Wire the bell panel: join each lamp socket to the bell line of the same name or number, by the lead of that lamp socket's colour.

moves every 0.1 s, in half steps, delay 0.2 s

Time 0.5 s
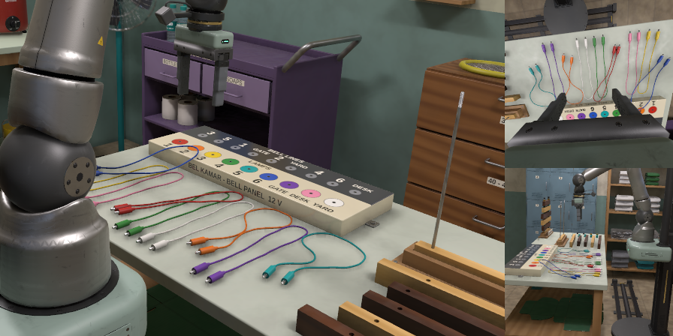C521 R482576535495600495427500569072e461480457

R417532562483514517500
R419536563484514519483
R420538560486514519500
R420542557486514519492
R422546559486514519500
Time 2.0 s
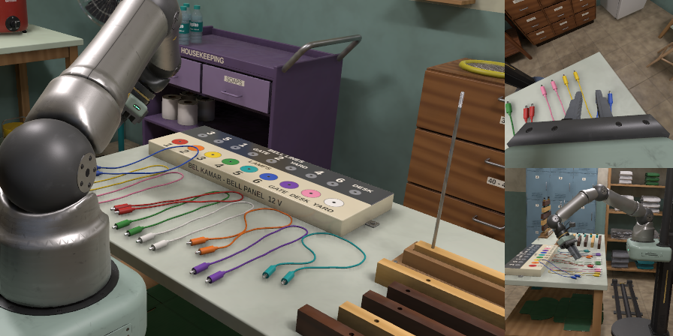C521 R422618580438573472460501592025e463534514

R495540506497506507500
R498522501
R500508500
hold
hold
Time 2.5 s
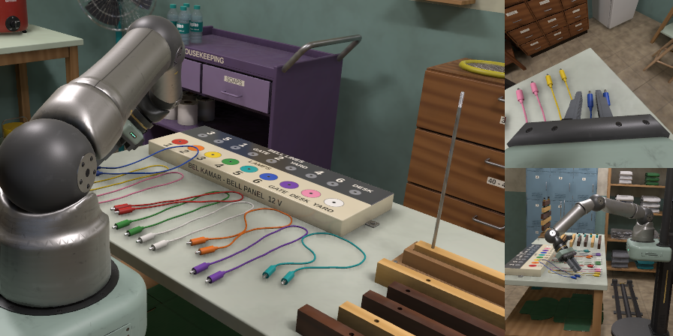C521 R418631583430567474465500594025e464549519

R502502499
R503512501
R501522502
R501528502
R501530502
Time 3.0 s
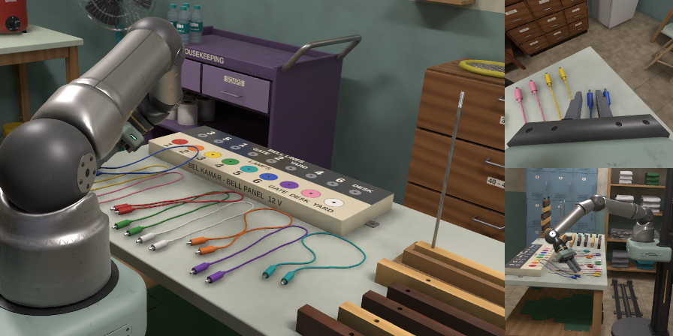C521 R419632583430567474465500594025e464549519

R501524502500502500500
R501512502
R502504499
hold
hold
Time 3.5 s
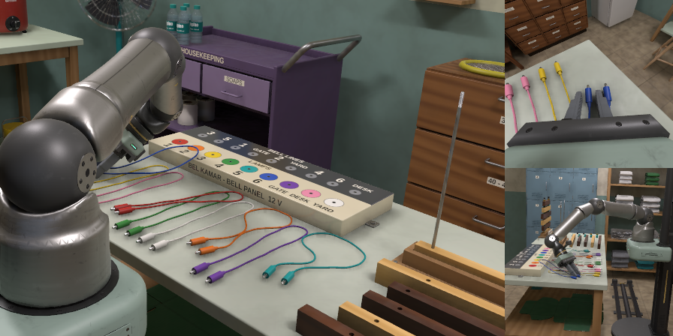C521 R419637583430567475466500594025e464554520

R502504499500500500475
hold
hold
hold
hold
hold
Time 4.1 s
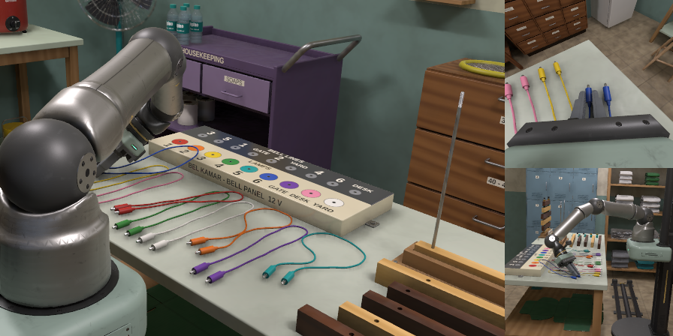C521 R419637583429566475466499594011e465554520

R503490498499498496500
R506474498502496492500
R514448500505494487500
R528430498508492480500
R541424496512488475500
R550428495512486472500
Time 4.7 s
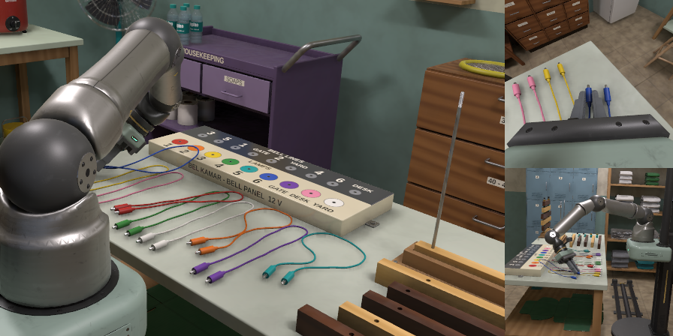C521 R420632583434571475464500593011e463547518

R560436495513486469500
R569444494514484471500
R573450493514484471500
R578456493517486471500
R579460492517486471500
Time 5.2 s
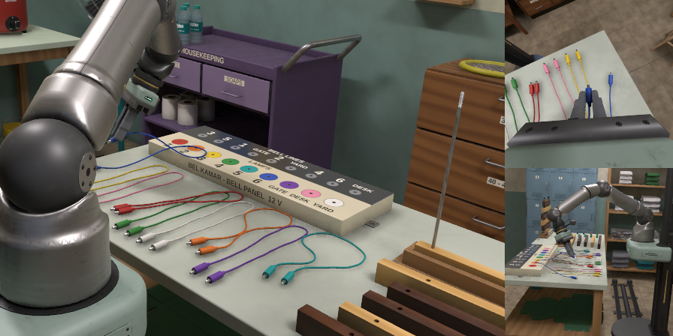C521 R435613582458588478452500588011e460527511

R582466492517486471500
R583472494518486473500
R586474491521486474500
R586480491521486474500
R586484491521486474500
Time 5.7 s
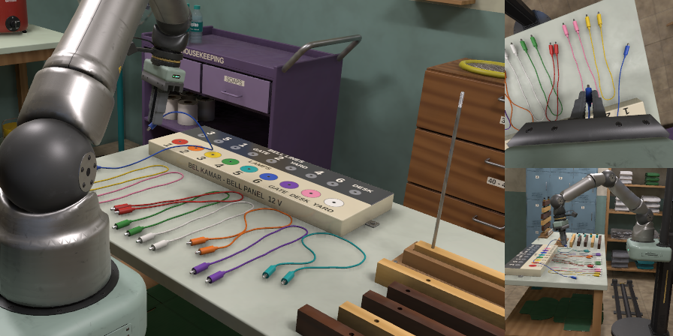C521 R457603580486598490441500581011e460512502

R586488491522486475500
R588492490522486475500
R588498490522486475500
R588504493523486477500
R589510492524486479500
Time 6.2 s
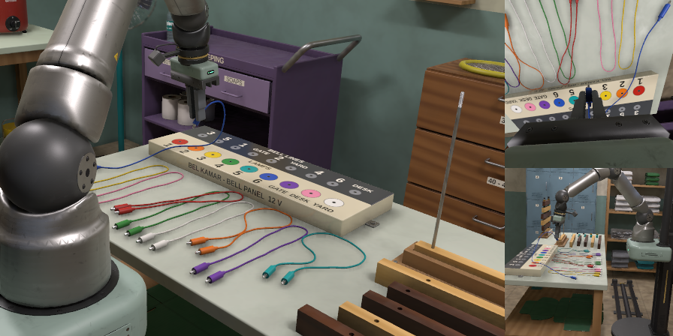C521 R482599577510599510430500572011e461501491

R586516491526486477500
R581526490527486479500
R576534491525486480500
R569546494525486480500
R555556496526486482500
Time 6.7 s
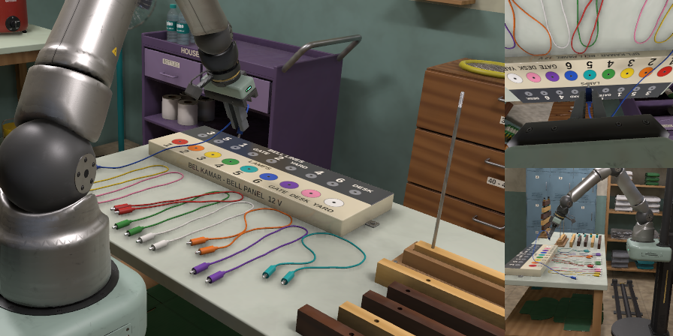C521 R505603575527589535421500561011e464497486

R539558497521488488500
R525552497515492490500
R512536499
R501520502503500498500
R503508501
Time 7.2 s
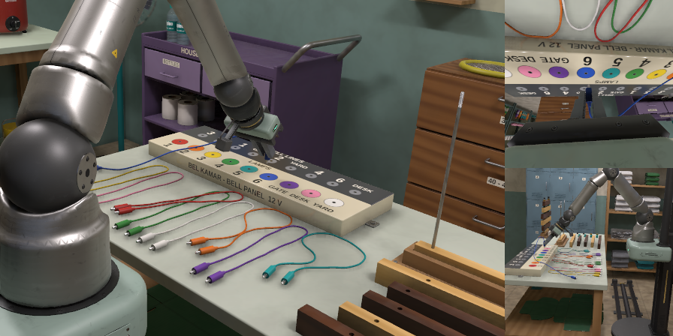C521 R519617573534576555415500552011e464504494

hold
hold
hold
hold
R500510500
R500520500
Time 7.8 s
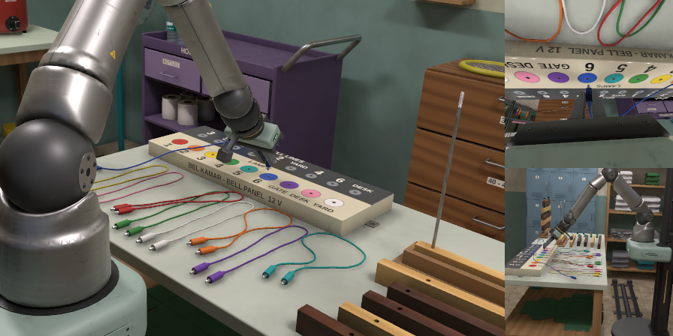C521 R520620573535575557415500552011e463506496

R501524497
R501520497
R499518498
R499520498
R499526498
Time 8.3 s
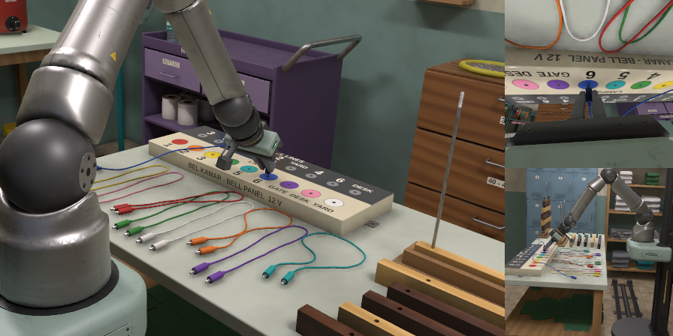C521 R520624573535575557415500552011e463509499

R500532500
R499536498
R498534497
R498520497
R498506497
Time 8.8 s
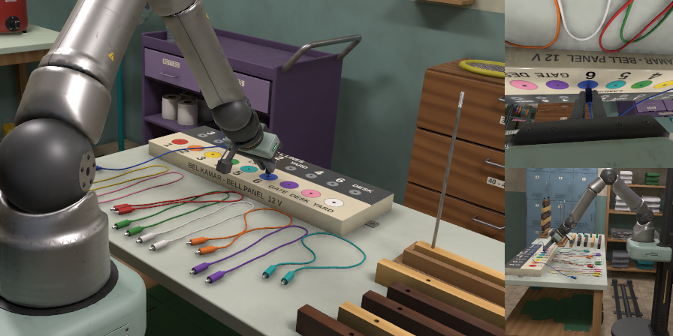C521 R520625574536572559415500552012e461510500

R498504497
hold
hold
R498504497
hold
R498510497
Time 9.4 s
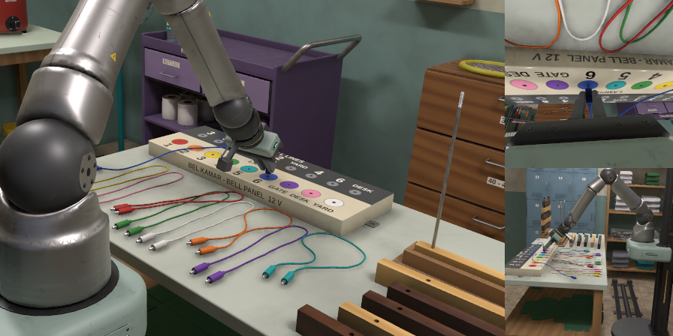C521 R520625574535574557415500552011e462509499

R497518495
R497524495
R497530495
R498534497
R498540497
R497540495
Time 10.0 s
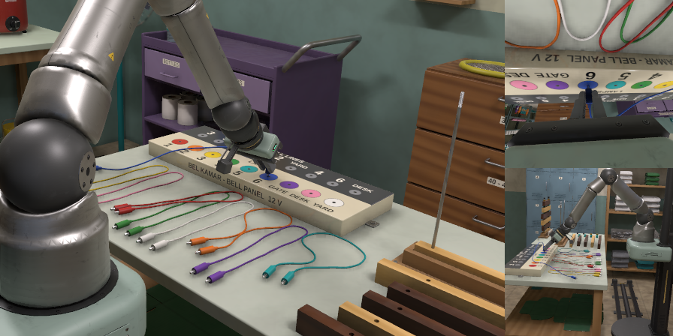C521 R520625573536572559415500552011e461510500

R495536493
R495520493
R495504493
R495502493
hold
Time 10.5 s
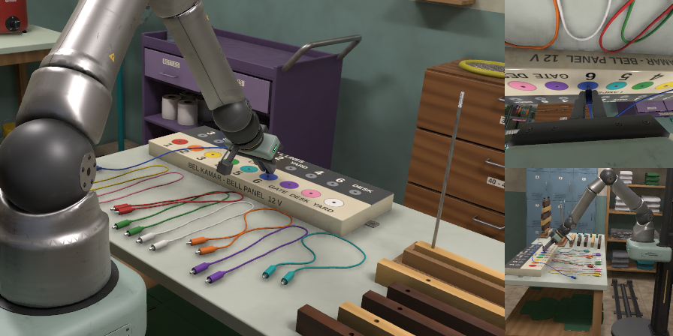C521 R520626574536573558415500552011e461510500

hold
hold
R500502500500500500513
hold
hold
hold
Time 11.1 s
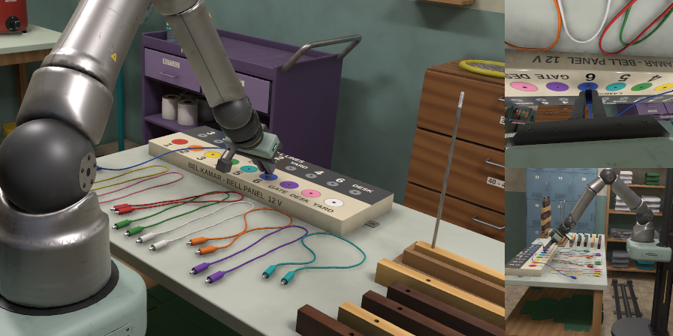C521 R520626573535575557415500552020e463509499

hold
hold
R494486495
R486470490498500501500
R468452486495504503500
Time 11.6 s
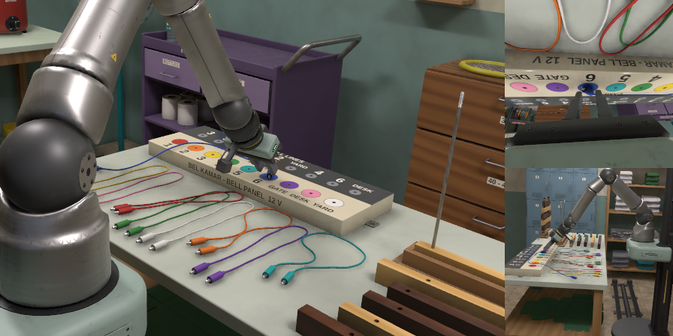C521 R520626573535575557415500552024e463509499

R455440485490508507500
R440440490484512511500
R433450495477516516500
R426460502475516520500e497476471
R422464507473518521500e503488483
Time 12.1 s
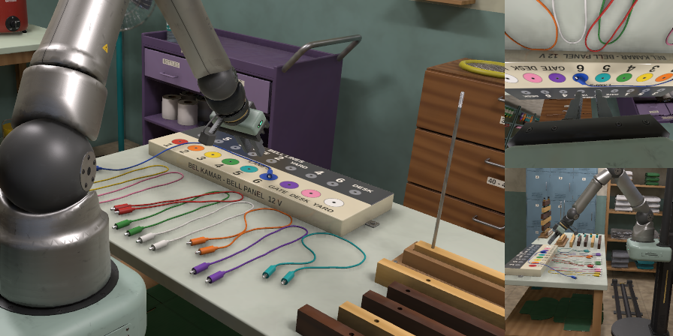C521 R510612570534580549418500557024e457498490

R422472510473520521500e497500499
R419478512474520523500e494508512
R417484513475518524500
R416488516477518526500
R418494518478518525500
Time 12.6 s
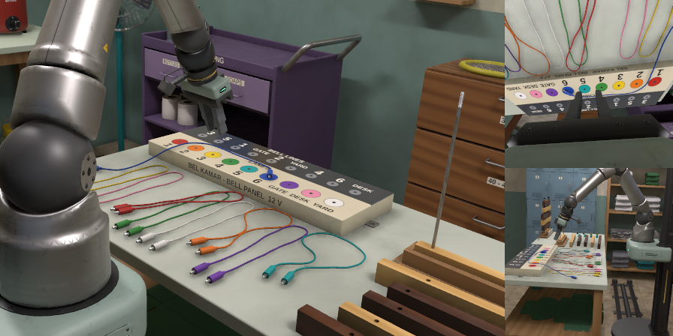C521 R488603572523595523429500570024e456496487

R418498518479518526500
R417500521480518528500
R417504521480518528500
R417508521482518527500
R418512522483518529500
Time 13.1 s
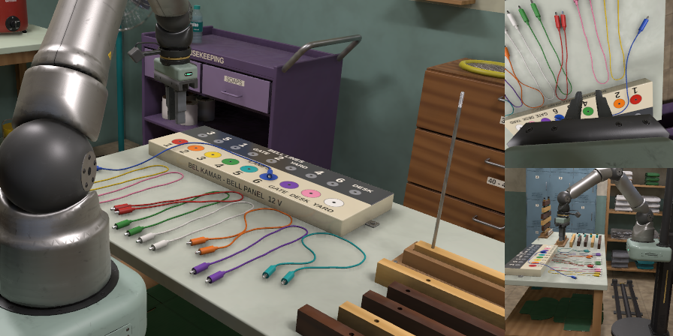C521 R465601577500600500442500582024e455503495

R421516523484518530500
R421522523484520530500
R421526523487520531500
R424532523487518531500
R427538521488518532500
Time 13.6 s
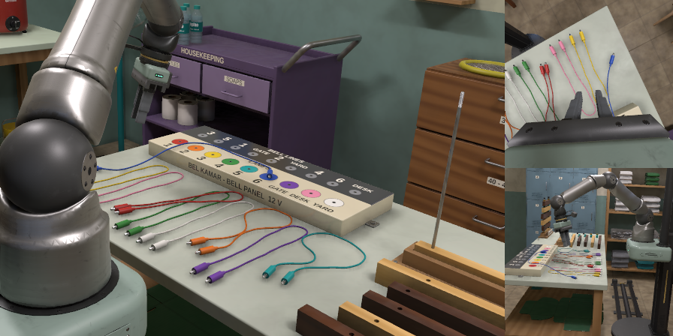C521 R443604583472595486458500591024e455517506

R432544520491518533500
R439552520493518532500
R446562517493520532500
R460566513493518529500
R473564507495514525500
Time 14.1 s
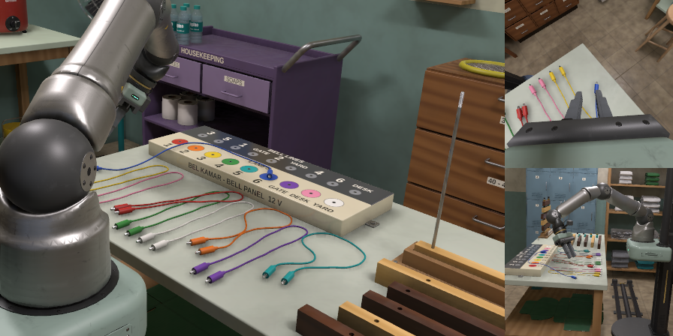C521 R423615589442580484474500597024e458533515

R485550506499508516500
R492530503500504507500
R498514501
hold
hold
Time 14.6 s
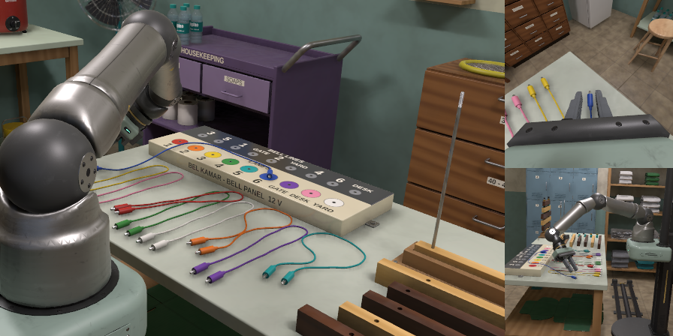C521 R416630591427567489485500599024e462547519

hold
R500510500
R502522499500502500500
R503532501
R503532501
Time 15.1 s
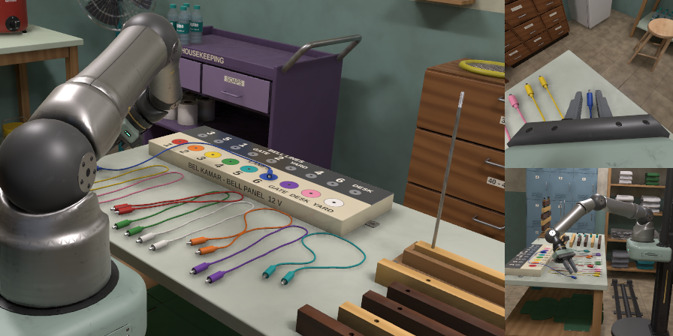C521 R416632591427567489485500599024e462548519

R501522502
R500512500
hold
R500502500
R500502500500500500475
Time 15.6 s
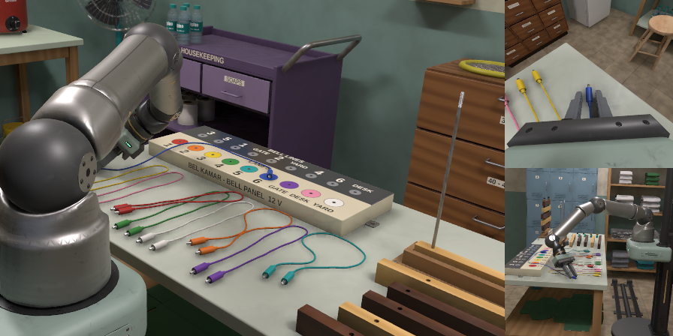C521 R417637591427567490486500599024e463552520

hold
R500502500
hold
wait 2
R503486498499500498500
R509468499501498494500
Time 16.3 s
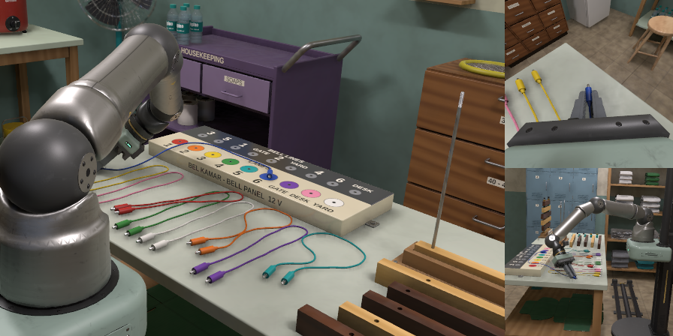C521 R417637591426567490486500599011e463552520

R525442497503494486500
R540428494502490479500
R559424491505488475500
R574430488505486472500
R585438485507484471500
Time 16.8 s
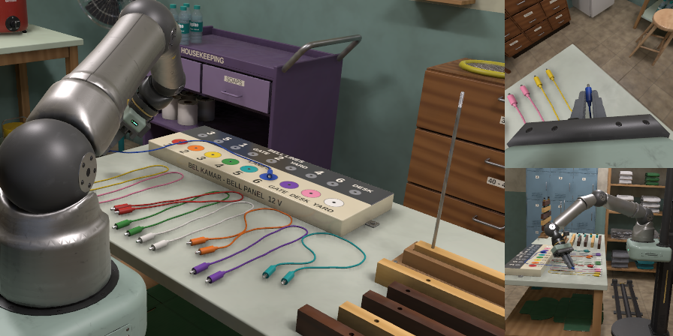C521 R424624590436575488481500598011e462542517

R589446485508484470500
R595452486508486470500
R598460484508486470500
R601466484508484470500
R601468484511484470500
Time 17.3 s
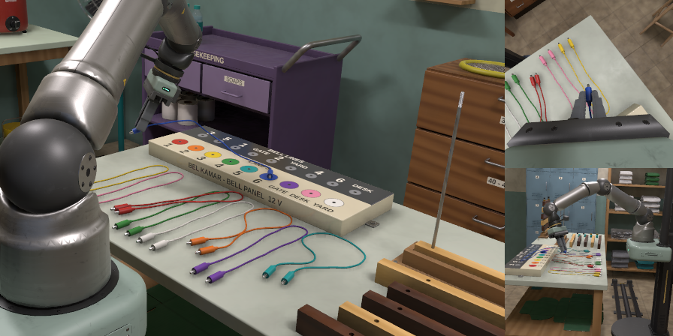C521 R448609586461591487467499595011e462525510

R602474483512486472500
R604478482512486472500
R604480485514486471500
R604484485515486473500
R604488482515486473500
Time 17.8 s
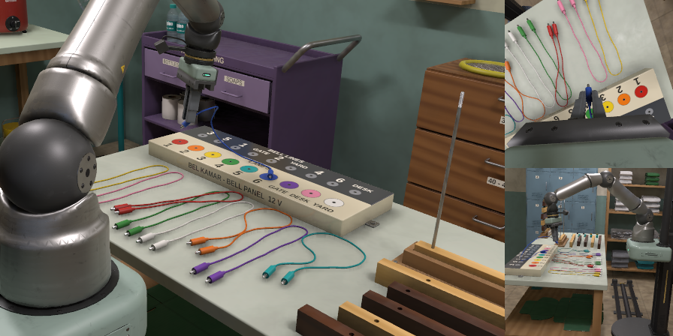C521 R476602581488599494454500589011e464514503

R605490483515486473500
R604492482516486474500
R604498482517486476500
R607502482519486475500
R605506483519484475500
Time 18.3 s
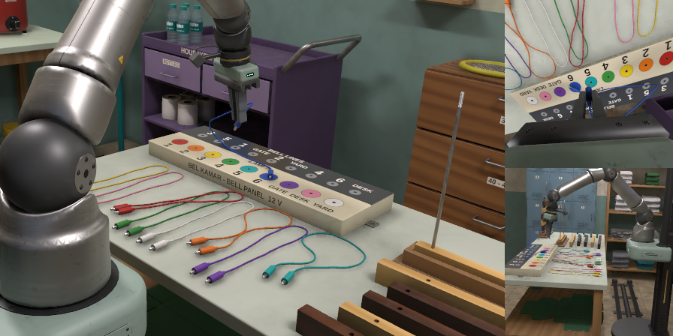C521 R505599577513599510442500582011e467505494

R602512483519484475500
R602516483520486476500
R601524484521486478500
R596536485521486478500
R587548486521486478500
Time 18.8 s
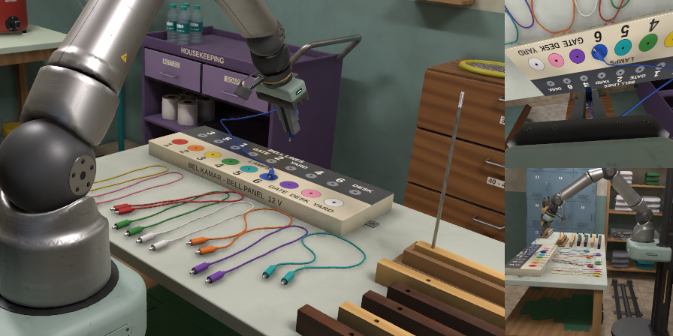C521 R534602572532589531431500573011e474502488

R574554488521488481500
R554558490517490486500
R533554495513492491500
R515538497
R504522499
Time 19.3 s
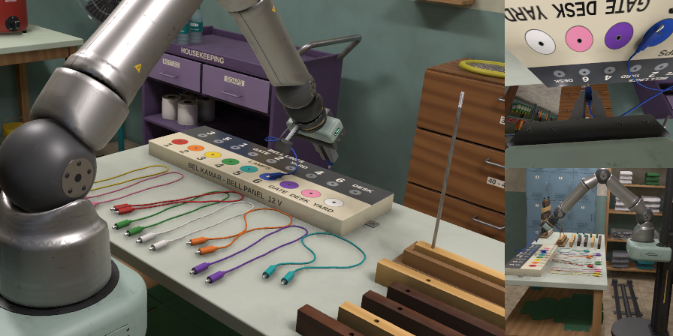C521 R554616568542576550423500564011e486508488

R500508500
R501502502
hold
hold
hold
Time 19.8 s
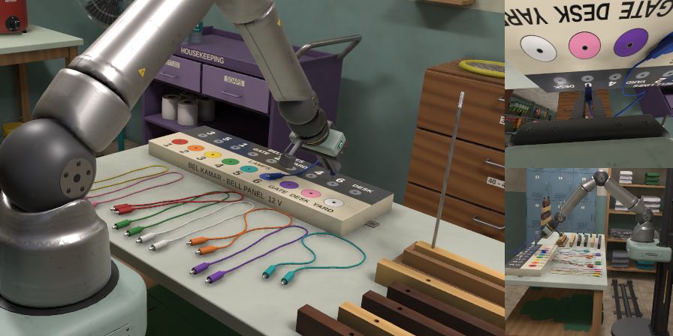C521 R556620568542575552423500564011e489512490

R500510500
R500520500
R499524498
R498520497
R499518498
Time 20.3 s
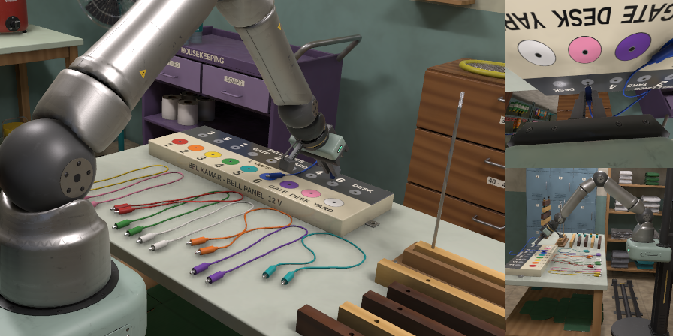C521 R556623568542575552423500564011e490513491

R499526498
R499534498498500501500
R499540498
R498542497
R495540496492500506500
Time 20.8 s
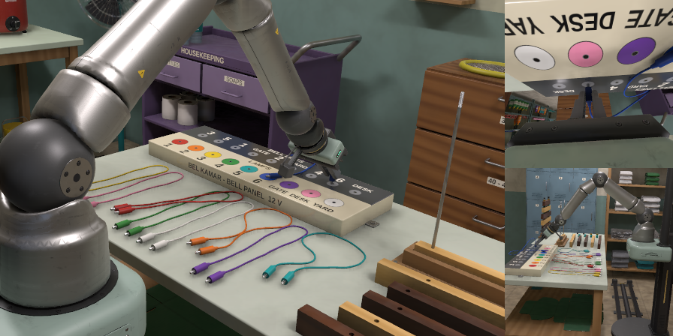C521 R556624569544572554423500563011e489515492

R497524495
R497506495
R497502495
hold
hold
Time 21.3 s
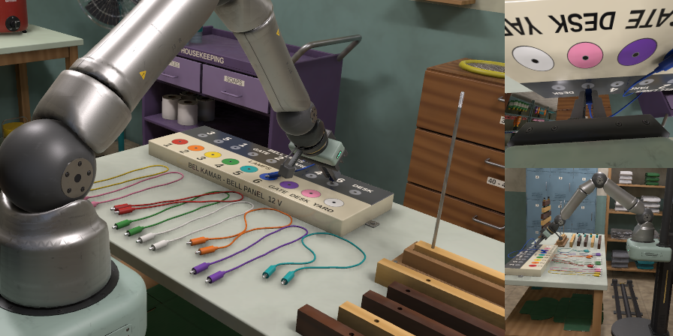C521 R556625569543573552423500563011e489515492

hold
R499498498
R499492498
R500484500
R501480502
R501482502
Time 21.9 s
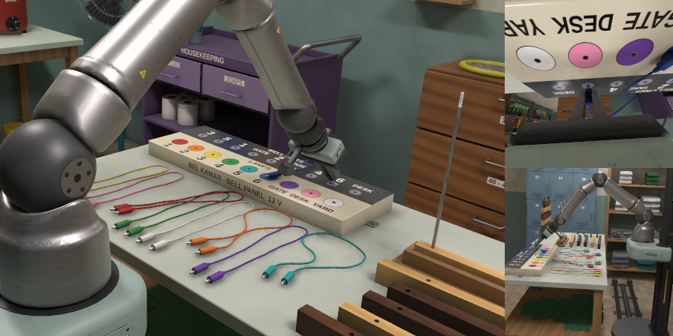C521 R555624568542574552423500563011e489514492

R500488500
R500494500
hold
hold
hold
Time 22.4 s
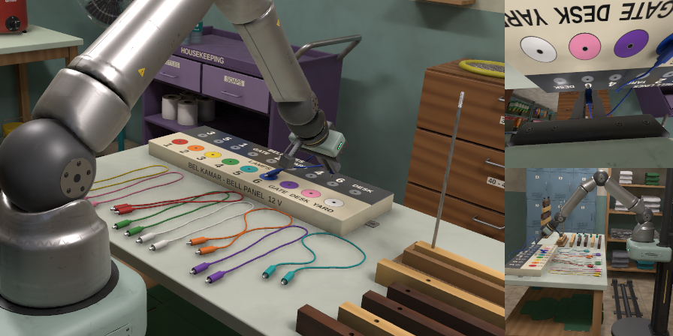C521 R556620568543574552423500563011e489512490

hold
R500500500505500497500
R501502502509500492500
R502504503514500488500
R502506503515500487500
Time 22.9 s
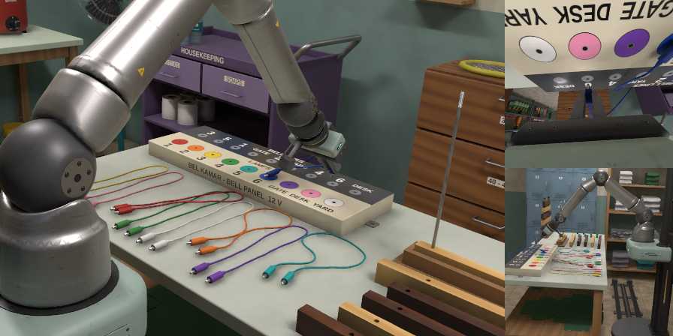C521 R556620568544572554423500563011e489512490

R504504502512500489500
R503502501509500492500
R501500502507500495500
hold
R500502500502500499500
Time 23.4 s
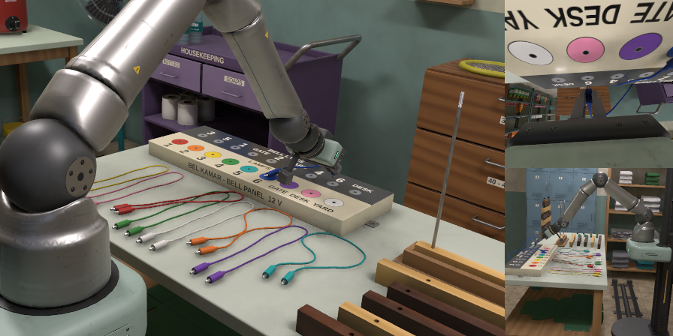C521 R556622569550561561423500563011e484515495

hold
hold
hold
R500510500
R499520498
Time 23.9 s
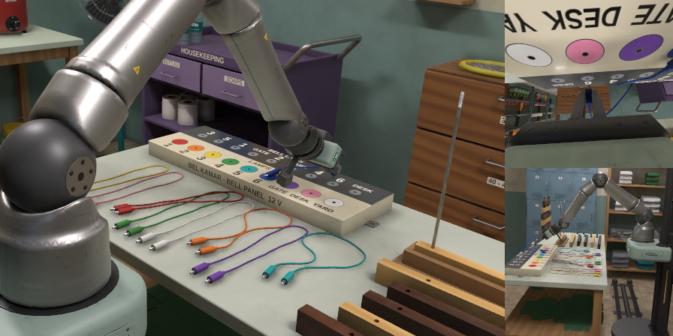C521 R556622569551560562423500564011e484515496

R499522498
R500516500
R500512500
R500512500
hold
